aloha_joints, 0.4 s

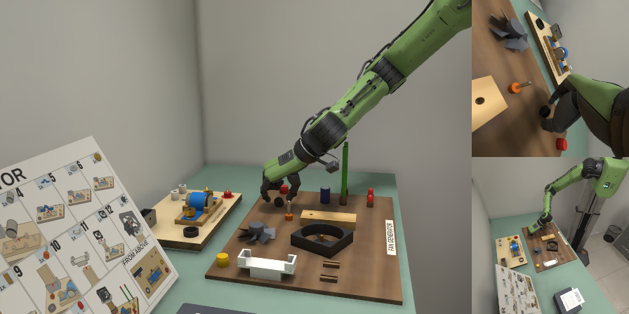R joints -23 49 99 -70 56, 305 -539 35, -29 -33 -90, 74 -67 0, 23, tips 15 21 124, 15 73 125, 7 44 74, -10 40 66. Torso joints 843. Base. Camera 1088 143 428, -66 -70 -27, -72 69 -3
[-0.403, 0.855, 1.724, -1.228, 0.970, 0.24, 0.015, 0.021, 0.124, 0.015, 0.073, 0.125, 0.007, 0.044, 0.074, -0.010, 0.040, 0.066, 0.843, 0.000, 0.000, 0.000]

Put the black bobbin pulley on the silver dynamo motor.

[-0.375, 0.833, 1.703, -1.243, 0.911, 0.20, 0.016, 0.021, 0.125, 0.015, 0.072, 0.125, 0.006, 0.044, 0.074, -0.010, 0.040, 0.066, 0.843, 0.000, 0.000, 0.000]
